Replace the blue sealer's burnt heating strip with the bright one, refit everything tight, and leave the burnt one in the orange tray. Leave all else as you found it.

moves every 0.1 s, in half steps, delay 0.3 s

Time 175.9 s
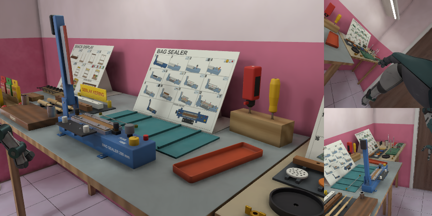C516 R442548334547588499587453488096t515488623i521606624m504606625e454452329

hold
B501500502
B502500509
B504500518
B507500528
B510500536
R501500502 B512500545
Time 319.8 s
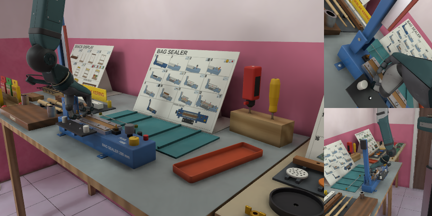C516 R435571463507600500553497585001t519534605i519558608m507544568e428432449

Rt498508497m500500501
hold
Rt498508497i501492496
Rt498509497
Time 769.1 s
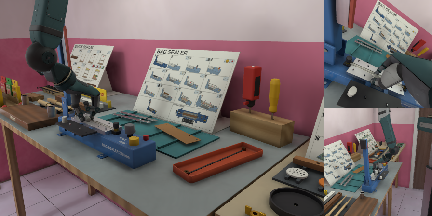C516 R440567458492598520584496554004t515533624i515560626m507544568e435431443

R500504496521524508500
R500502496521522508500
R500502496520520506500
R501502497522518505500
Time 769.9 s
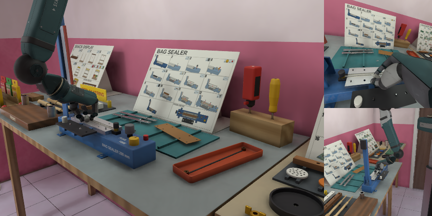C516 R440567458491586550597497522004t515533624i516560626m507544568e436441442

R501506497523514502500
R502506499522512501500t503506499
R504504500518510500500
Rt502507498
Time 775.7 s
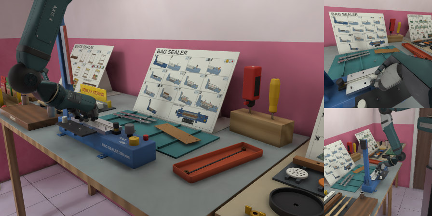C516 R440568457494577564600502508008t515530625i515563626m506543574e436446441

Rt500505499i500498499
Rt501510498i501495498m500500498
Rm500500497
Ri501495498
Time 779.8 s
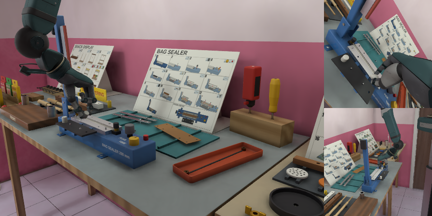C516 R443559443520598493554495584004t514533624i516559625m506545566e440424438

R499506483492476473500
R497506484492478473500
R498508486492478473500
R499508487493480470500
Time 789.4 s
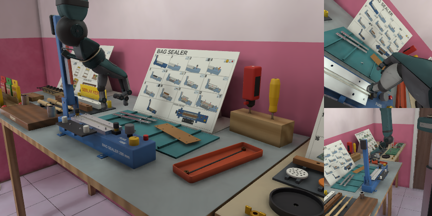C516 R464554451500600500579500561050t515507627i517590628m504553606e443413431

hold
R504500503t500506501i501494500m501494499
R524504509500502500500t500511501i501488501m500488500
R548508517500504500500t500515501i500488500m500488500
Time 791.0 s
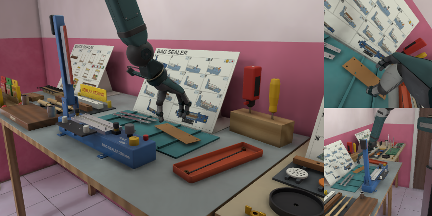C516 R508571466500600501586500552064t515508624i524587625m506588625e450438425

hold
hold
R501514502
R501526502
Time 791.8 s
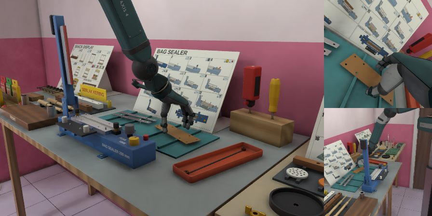C516 R510581467501600501586499552067t515506625i524588626m506588625e448453424

hold
hold
hold
R500498500
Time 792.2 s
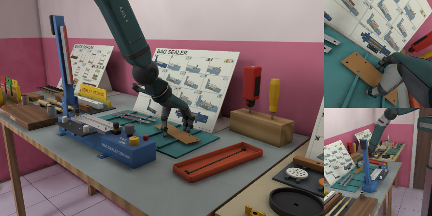C516 R510582467501600501585498552067t515506625i524588626m506588625e447455424

R500496500
R500498500
R500502500
R500504500
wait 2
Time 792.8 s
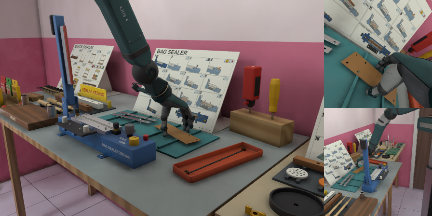C516 R510582467501600502585498552067t515506625i524588626m506588625e447455424

hold
Rt500505500i500496500m500495500
hold
Ri500496500m500495500
Rt500504500i500495500m500495500
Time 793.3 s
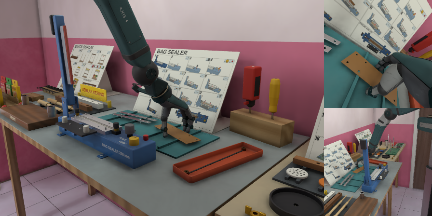C516 R510583467501600501585498552067t515506625i524588626m506588625e447455424

Rt500504500m500496500
Rt500504500i500496500
Rt500502500i500499500m500499500
Rt500507500i500498500m500497500
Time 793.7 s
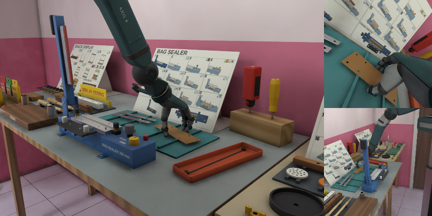C516 R510582467501600501585498552055t515511625i524581626m506581625e447455424

Rt501512499i500495500m500495499
Rt501513499m500494499
Rt501514498i499493499m500492498
Ri499492499
Rm500492498
Rm500492499
Ri500493499
R500498500
R500496500
R500492500t500512499i499495500m500494499
R500490500t500511499
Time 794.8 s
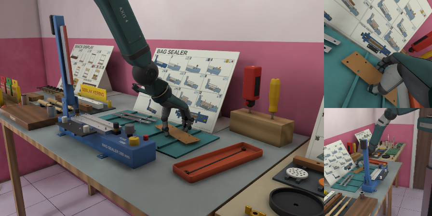C516 R510583467501600501585498552051t515513624i524579625m507579625e447455424

R500488500
R500486500t500510499i500495499m499495499
R500486500
hold
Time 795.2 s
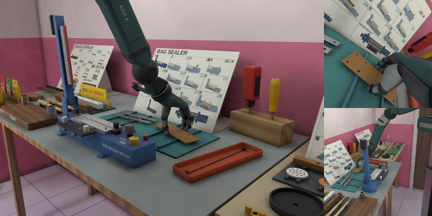C516 R510581467501600501585498552051t515513624i524579626m507579625e448454424

hold
Rt500512499m500494499
hold
R495494498
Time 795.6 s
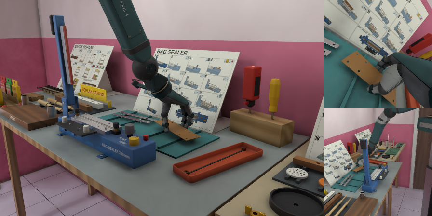C516 R510579467501600502585498552051t515513624i524579625m506579625e448451425

R485482496
R471468494500498500500
R456460492
R444460493500496500500
R429464496500494500500
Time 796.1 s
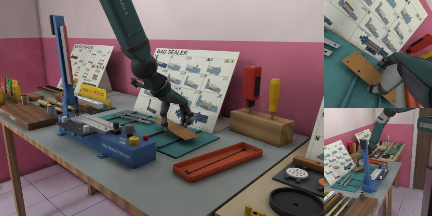C516 R509578467501600502585498552051t515513624i524579625m506579626e448449425

R421472497500492500500
R417478497498490501500
R415482498499490503500
R416484500499490503500
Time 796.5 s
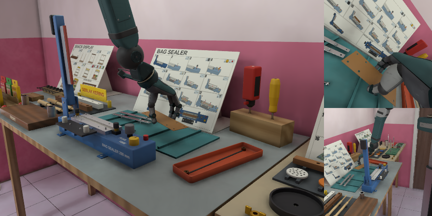C516 R498570465501600502584498554051t515513624i524579625m506579626e448436428

R416484500500490500500
R414482501500488500500
R416482500500488500500
R415484498499488503500
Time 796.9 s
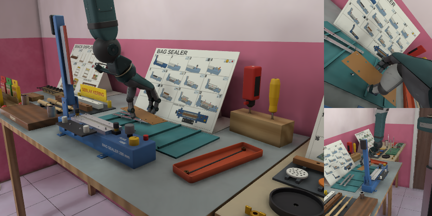C516 R481565465501600502580498560051t515513624i524579625m506579626e445427432

R415490489499488503500t501511499
R418494481500490500500
R426502475500492500500
R439512473501494502500
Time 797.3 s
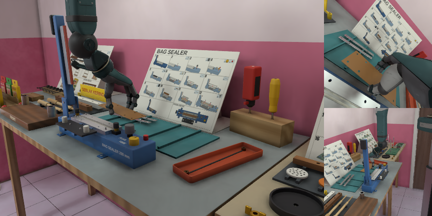C516 R464562464501600502575498566051t515513624i524579625m506579626e440422437

R458522482
R479528492
R493524499
R500512500
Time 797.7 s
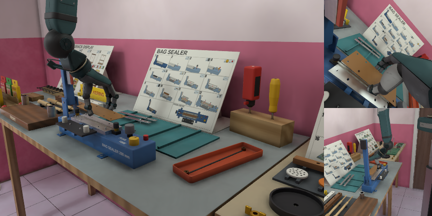C516 R449562459501600502571498571051t515513624i524579625m506579626e436422441

hold
hold
hold
R500502500498498501500
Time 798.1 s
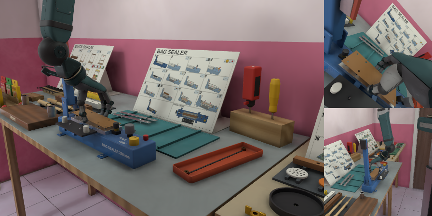C516 R446566458500600502570498571051t515513624i524579625m506579626e436427442

R500504500
R500504500
R500504500
R500504500
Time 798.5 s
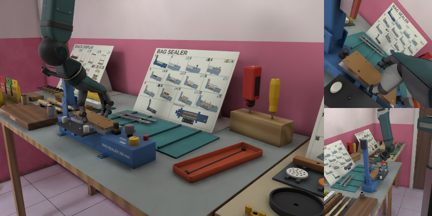C516 R446567458500600501570499571051t515513624i524579625m506579626e436427442

R500504500
R500504500
hold
R500502500
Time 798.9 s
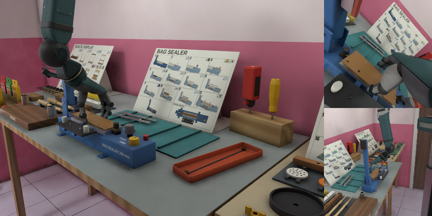C516 R446568458500600501570499572051t515513624i524579625m506579626e436427442

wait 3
Rt500506500i500498500m500497499
Rt500499500i500499500m500499500
Rt500498500i500502500m500502500
Rt500496500i500504500m500505500
Rt500497500i500505500
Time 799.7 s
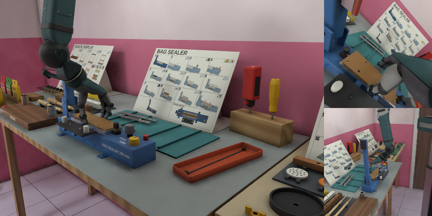C516 R446568458500600501570499572052t515512624i524579625m506579625e436428442

Rm500504500
Rt500499500
hold
hold
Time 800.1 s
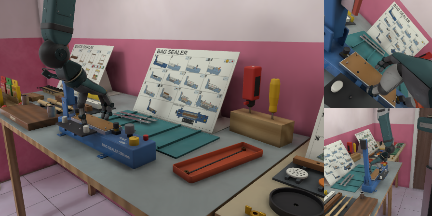C516 R446568458500600501570499572059t515509624i524583625m506583625e436428442

hold
R500486500t500498500i500503500m500503500
R500472500
R500464500i500503500
R499468498
R500480500
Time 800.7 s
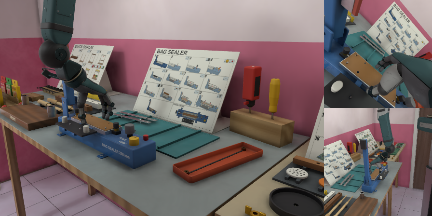C516 R446567458500600501570499572062t515508624i524585625m506585625e436427442

R500492500
hold
hold
hold
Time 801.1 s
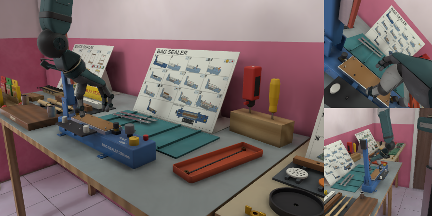C516 R446561458500600501570499572066t515506624i524588625m506588625e436421442

Rt500497500i499503500m500495499
Rt500492501i496509501m499478490
Rt500486500i494513500m499463472
Rt500485499i493513499m500463459
Rt501489498i495509498m502478460
Rt500494498
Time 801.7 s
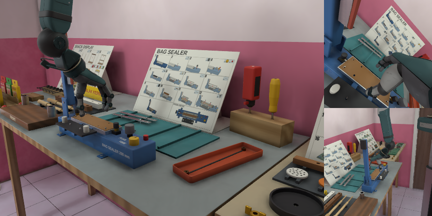C516 R446561458500600501570499572068t515501625i522594626m506574620e435421442

Rm500498490
Rm500499497
R504500503t500508502i499495502
R515504517t500515502i499488501m500500499
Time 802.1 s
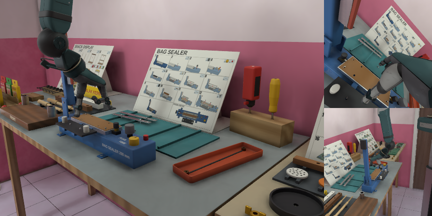C516 R446561458500600501570499572072t515488623i516605624m506544578e435421442

R531508532t500515501
R546512551498498501500i500488496
R558516563t500505500i500489489
R564518571i501487483
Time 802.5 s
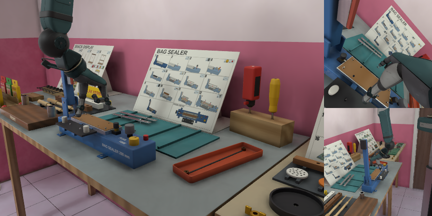C516 R447561460500600501570499572063t515493624i515599625m506543575e435421442

R564520574500498500500t500499497i501489486
R555520580t500504494i501490492
R544522588501496502500t501510487i501490498
R526522594501494502500t501511484i501495500
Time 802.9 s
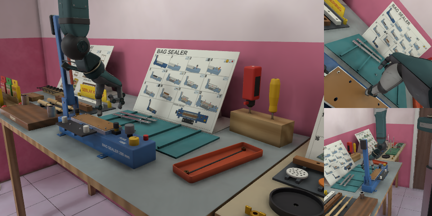C516 R458565472500600500569500572043t515505625i515582615m506543574e436424442

R512524596500494504500t501510487i501495500
R501528590500494504500t500508493i500496500
R496534581502494504500t500508497
R496536562t500505499i500499500
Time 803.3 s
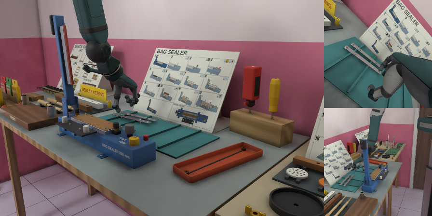C516 R468569489498600500567501574028t516514614i517570608m506543574e434433445

R496534539t500501499i500497499m500500499
R498522519500498500500t501503500i500499500m500501500
Rt501503500m500501500
Rt501504500i500501500m500500501
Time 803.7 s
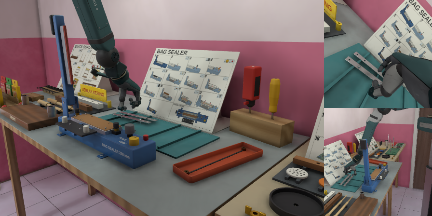C516 R468576506495600499564503577017t516523607i517567608m506543574e429445448

Rt500500499i500499499
R500502500t500502500i500501500
R498514501501498497500t500502499i500498499m500500499
R497528499501496497500t501505499i501495499m500500497
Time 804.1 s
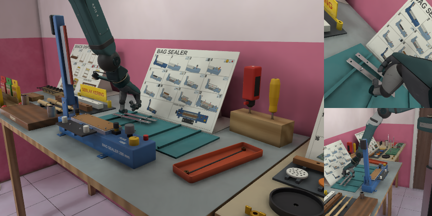C516 R468579508495600499563503577014t517526606i517566608m506544574e428450448

R497532499t500506498i501493497
R500526500t500499501i500502501m500500501
R500514500
R500506500i499505502
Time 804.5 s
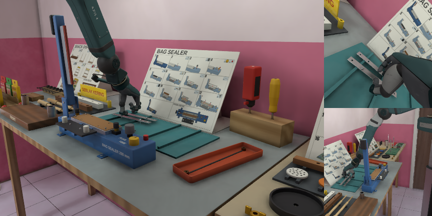C516 R467582508497600500563502578011t517528606i518564607m506544574e427453447

hold
hold
hold
Ri500501501
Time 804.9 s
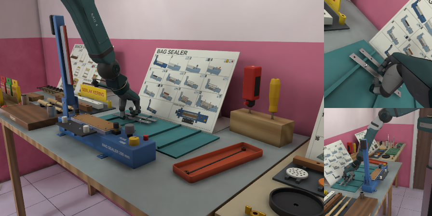C516 R467585508497600500562502578011t517528606i518565607m506544574e426457446

Rt500505500i500496501
hold
Ri500495500
Ri501494500
Rt500502500
Rt500498500i501495500
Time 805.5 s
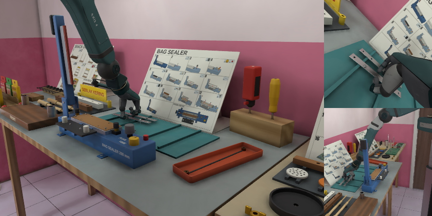C516 R467585508497600500562502578008t517531607i518563608m506544574e426457446

Rt500499499i500498499
Rt500502498i500497497m500500498
Rm500500497
Rt501505498i501497498m500500497
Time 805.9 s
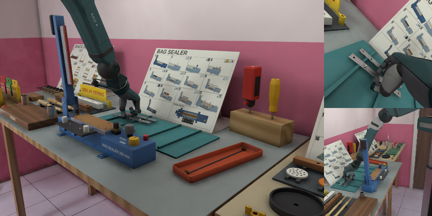C516 R467585508497600500562502578004t517532607i518559609m506544574e426457446

Rt501503499m500500497
Ri501495498m500500497
Rm500500497
R500500500
